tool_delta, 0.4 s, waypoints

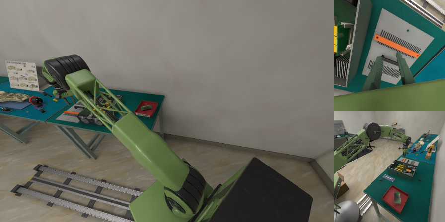R -781 581 723, 0 100 0, -87 0 -49, 34. Camera 693, 0 67 74, 100 0 0

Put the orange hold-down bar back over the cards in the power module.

R484531539499500434500
